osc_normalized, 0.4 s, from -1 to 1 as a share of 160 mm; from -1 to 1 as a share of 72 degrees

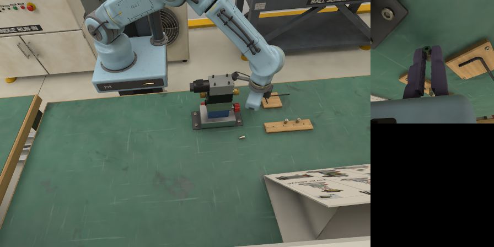R 391 532 32, 0 0 -100, -89 46 0, 9. Base. Camera 873 287 654, -56 -1 -83, 6 100 -5

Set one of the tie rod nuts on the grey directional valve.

[0.012, -0.030, 0.484, -0.277, -0.118, 0.187, 1.00, 0.000, 0.000, 0.000]
